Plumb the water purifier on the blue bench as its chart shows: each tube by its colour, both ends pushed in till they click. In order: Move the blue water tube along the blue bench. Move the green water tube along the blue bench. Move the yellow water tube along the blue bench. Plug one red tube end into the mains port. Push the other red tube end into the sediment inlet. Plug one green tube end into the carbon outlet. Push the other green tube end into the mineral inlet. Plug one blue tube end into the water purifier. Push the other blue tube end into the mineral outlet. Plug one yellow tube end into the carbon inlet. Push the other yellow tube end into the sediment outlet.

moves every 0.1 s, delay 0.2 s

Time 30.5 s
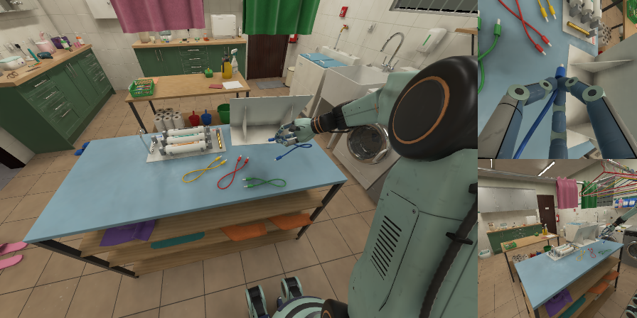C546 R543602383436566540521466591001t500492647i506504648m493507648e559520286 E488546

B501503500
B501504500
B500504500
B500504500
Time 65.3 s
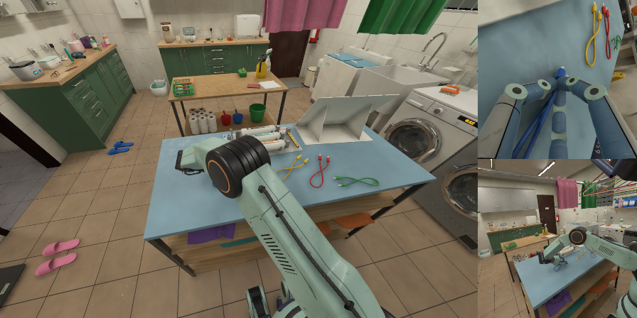C546 R501643372580555524549462422008t500487646i509505646m490507646e500560305 E488546

R500498501t500496500m496502500
R500495501i501501500
R500487499500500501500t500501500
R498477497499500503500
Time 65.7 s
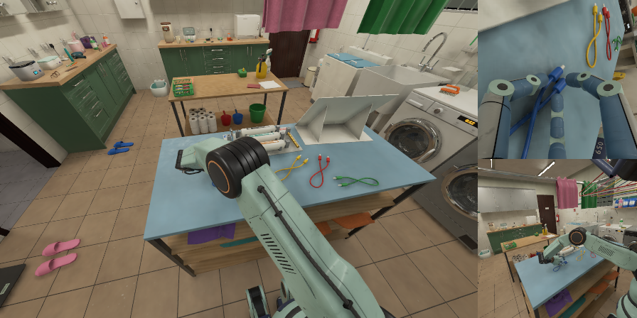C545 R501642372580555524549462422027t500478646i519510647m482510646e500560305 E488546

R494464494497500509500
R491457491496500513500
R494470492497500509500
hold
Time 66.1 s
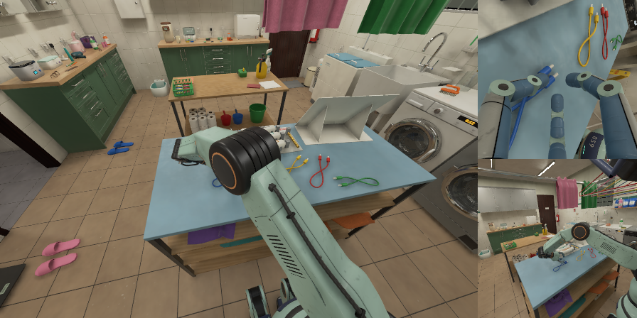C546 R499628370573564522554466423026t500479646i518511647m482510646e505547300 E488546

hold
hold
R511498502498492501500
R522497505497484502500
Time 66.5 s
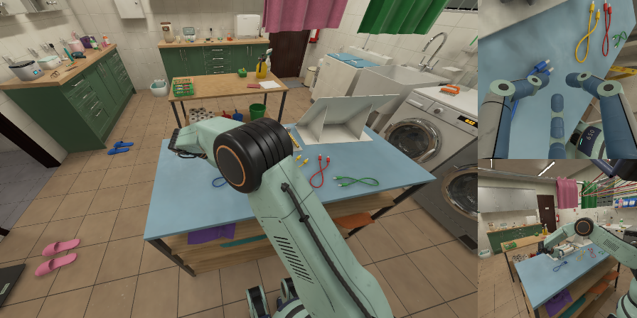C546 R498626369571567522555466424026t500479646i518511647m482510646e506545299 E488546

R528497505497482501500
R527498505497482500500
R526498506497481500500
R526498506498481500500
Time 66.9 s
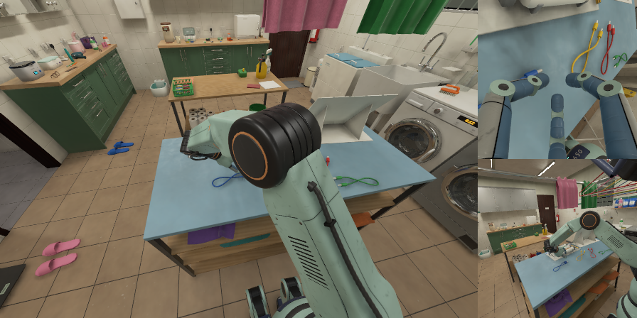C545 R509625372564568536572463442026t500479646i518511647m482510646e516534294 E488546

R528498507498481501500
R530499508497481502500
R532499509497481502500
R532499509497481501500
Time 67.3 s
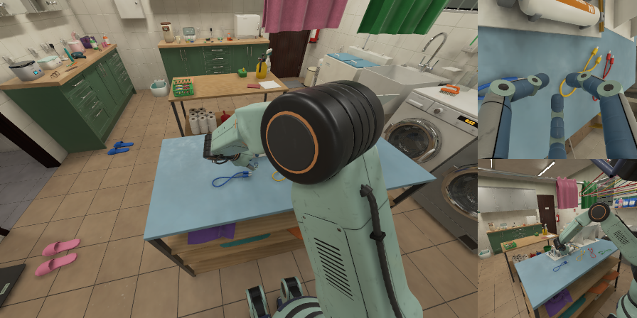C545 R520624375550570550586462466026t500479646i518511647m482510646e527525288 E488546

R532499510497481501500
R533500510497481501500
R534500510498482501500
R535500510498482501500
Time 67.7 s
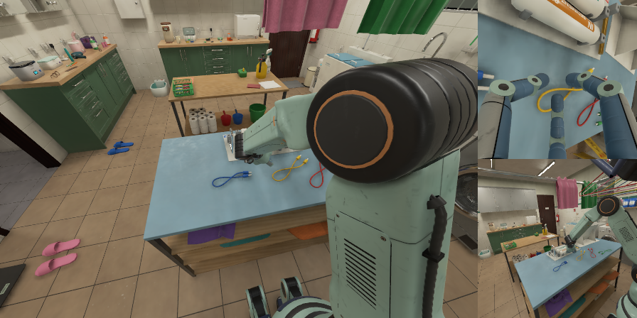C545 R534624380534573560592462494026t500479646i518511647m482510646e538520284 E488546

R537500511498481502500
R537501511499483503500
R531501508500488504500
R523500507501493504500
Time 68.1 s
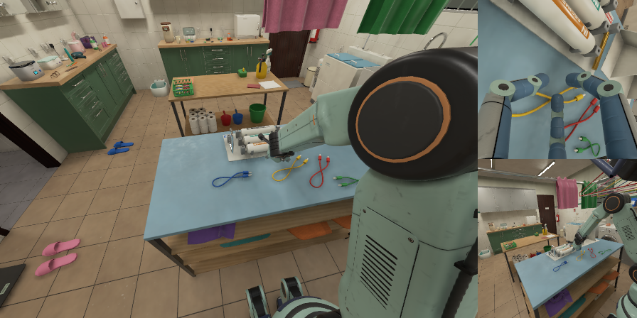C545 R550624385515575565591464520026t500479646i518511647m482510646e546517282 E488546

R517500505500496504500
R510500503500498503500
R504500501
hold
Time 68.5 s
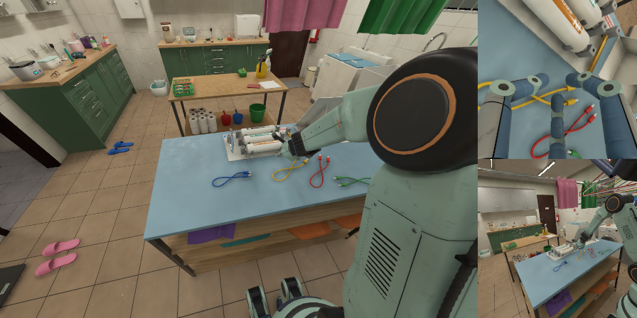C546 R557624386506575565591469527026t500479646i518511647m482510646e550518283 E488546

hold
R508501501499499502500
R516501504500497504500
R524501506501493505500
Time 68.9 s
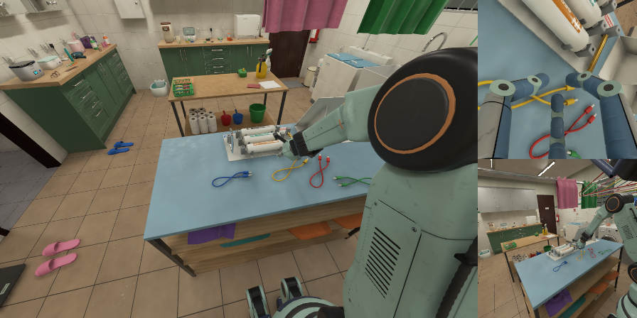C545 R559624387505576565591470528026t500479646i518511647m482510646e551518283 E488546

R532503507502488504500
R537502508502484503500
R537503506501482502500
R536503504502481501500
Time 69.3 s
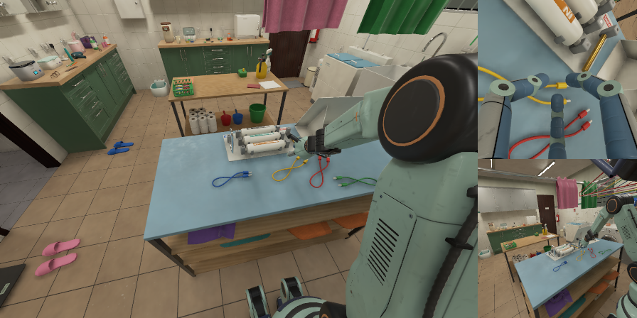C545 R571625390490575566587475542026t500479646i518511647m482510646e558520287 E488546

R534504503502481500500
R532504502502481499500
R531504501502481499500
R530504500502481500500
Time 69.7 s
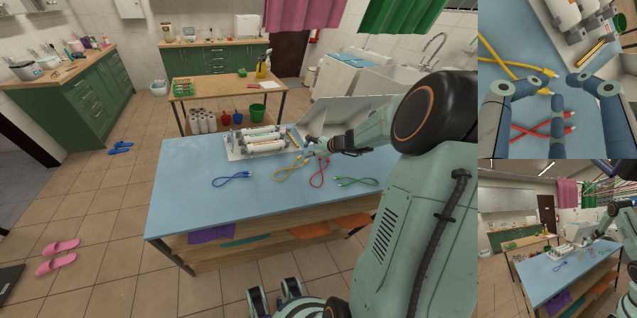C545 R586626391471573562571473565026t500479646i518511647m482510646e570527294 E488546

R529505499503481500500
R529505498503481500500
R527505497502482499500
R526505495502482499500
